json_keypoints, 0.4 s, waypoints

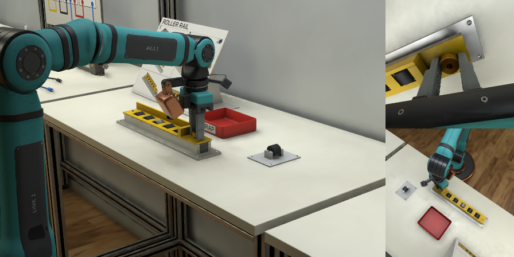R 600 -167 57, 0 0 -100, -66 -75 0, 27. Camera -916 -833 602, 87 39 -31, 40 -92 -3
{"arm": {"points": [600.0, -167.4, 176.7, 615.1, -149.8, 56.7, 584.5, -184.9, 56.7]}}

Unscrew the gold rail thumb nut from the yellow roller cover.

{"arm": {"points": [600.3, -167.2, 176.5, 626.9, -154.2, 56.5, 573.1, -179.9, 56.6]}}
